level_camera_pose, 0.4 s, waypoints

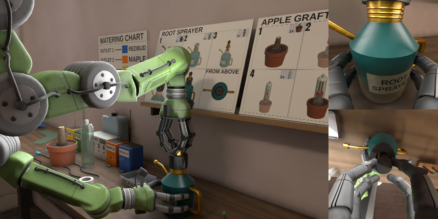R 34 241 837, -1 100 0, 81 1 -59, 20, tips 18 -17 147, 18 19 148, -18 15 146, -18 -16 146. L 41 399 852, 91 11 40, 41 0 -91, 94, tips 18 55 147, 18 -55 147, -18 -55 147, -18 55 147. Base. Camera 455, 0 15 99, 100 0 0
R508560459499600500581501441020t500500500i500500500m500500500r500500500 L510600463591511540541500409094t500500500i500500500m500500500r500500500 B500500500

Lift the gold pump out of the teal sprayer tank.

R508560459499600500581501441002t500532481i500455470m500461474r500538475 L510600463591511540541500409079t500468497i500556488m500555488r500445488
